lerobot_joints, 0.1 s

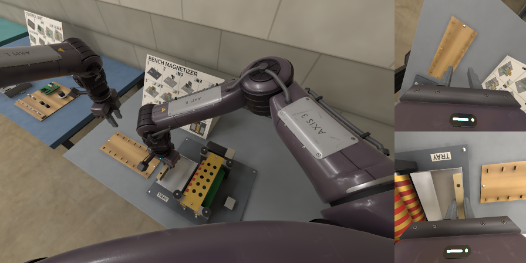R joints 90 -6 -116 81 -65 4 34, 418 79 894, 0 0 -100, 60 80 0, 15. L joints 111 30 -133 74 -63 26 -148, 589 269 1002, 0 0 -100, 98 -19 0, 36. Torso joints 806. Base. Camera 130 -6 1508, 58 -7 -81, -12 -99 0
{"right_j1.pos": 90.4, "right_j2.pos": -5.8, "right_j3.pos": -115.8, "right_j4.pos": 80.9, "right_j5.pos": -64.6, "right_j6.pos": 4.1, "right_j7.pos": 34.2, "right_grip.pos": 14, "left_j1.pos": 110.6, "left_j2.pos": 30.2, "left_j3.pos": -133.0, "left_j4.pos": 73.8, "left_j5.pos": -63.2, "left_j6.pos": 25.5, "left_j7.pos": -148.1, "left_grip.pos": 33, "t1.pos": 806.4, "forward.pos": 0.0, "left.pos": 0.0, "turn_left.pos": 0.0}

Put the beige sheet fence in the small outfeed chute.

{"right_j1.pos": 90.0, "right_j2.pos": -6.3, "right_j3.pos": -116.6, "right_j4.pos": 80.3, "right_j5.pos": -63.8, "right_j6.pos": 3.9, "right_j7.pos": 34.3, "right_grip.pos": 11, "left_j1.pos": 110.7, "left_j2.pos": 30.2, "left_j3.pos": -133.0, "left_j4.pos": 73.8, "left_j5.pos": -63.3, "left_j6.pos": 25.6, "left_j7.pos": -148.1, "left_grip.pos": 33, "t1.pos": 805.9, "forward.pos": 0.0, "left.pos": 0.0, "turn_left.pos": 0.0}
